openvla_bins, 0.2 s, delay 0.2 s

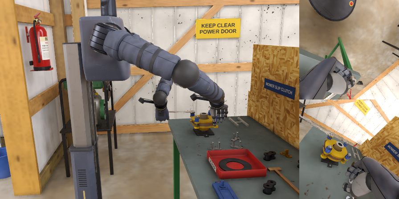R 326 111 1294, 9 90 42, 35 -43 83, 17, tips 15 31 125, 21 63 126, 4 63 125, -12 63 122, -28 65 110. L 66 75 1535, 15 -11 98, 2 -99 -11, 0, tips 16 -40 124, 20 -51 124, 2 -55 125, -13 -52 122, -27 -69 110. Base. Camera 553, -3 -97 -24

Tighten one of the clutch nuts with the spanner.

128 128 128 128 128 128 45 128 128 128 128 128 128 128 128 128 128 128 128 128 128 128 130 125 140 128 144 131 0 128 128 128 128 128 128 128 128 128 128 128 128 128 128 128 128 128 128
